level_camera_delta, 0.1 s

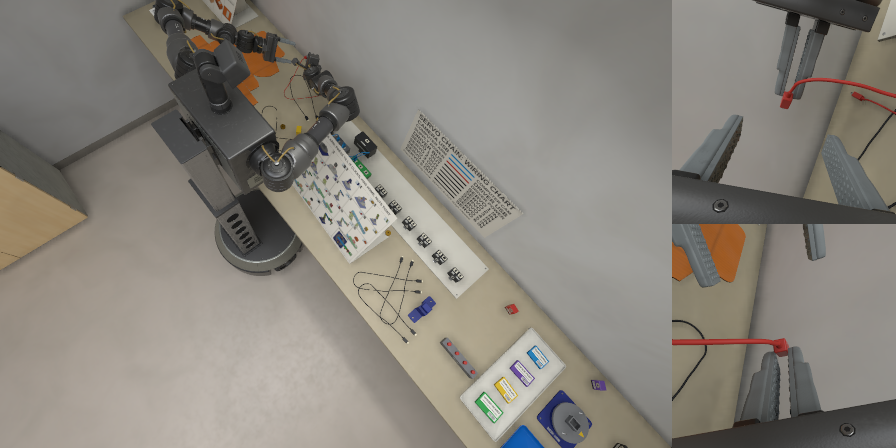R -48 1304 1268, -14 42 90, 26 -86 44, 10. L -132 1286 1284, 93 35 11, -26 85 -45, 72. Base. Camera 2284, 6 94 32, 100 -6 0

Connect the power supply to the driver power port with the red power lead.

R501499499499500500490 L501501499501500501500 B500500500
